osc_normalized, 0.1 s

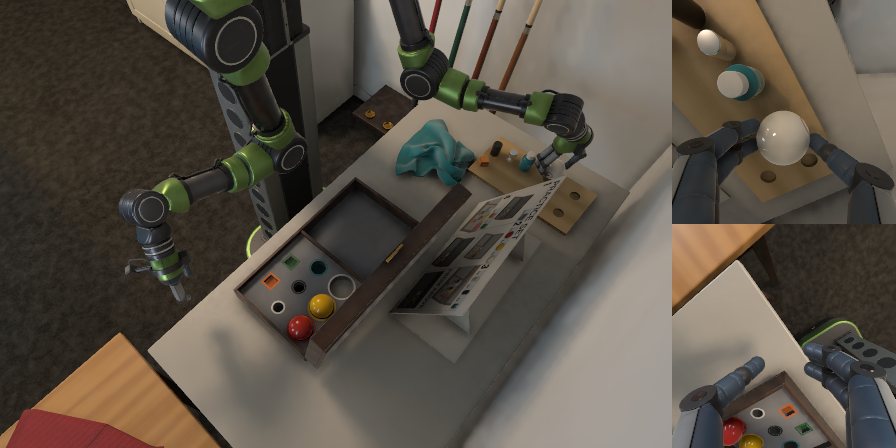R 122 -511 133, 0 0 -100, -87 50 0, 42, tips 0 -30 145, 12 29 146, -12 29 146. L 586 399 70, 0 0 -100, 60 80 0, 50, tips 0 34 145, 12 -33 147, -12 -33 147. Base. Camera 683 -572 1120, -35 36 -86, 74 67 -3

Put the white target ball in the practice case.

[0.000, 0.000, 0.000, 0.000, 0.000, 0.000, 0.33, 0.000, 0.000, 0.000, 0.000, 0.000, 0.000, 0.000, 0.000, 0.000, -0.046, -0.074, 0.097, 0.000, 0.001, -0.012, 0.44, 0.000, 0.000, 0.000, 0.000, 0.000, 0.000, 0.000, 0.000, 0.000, 0.000, 0.000, 0.000]
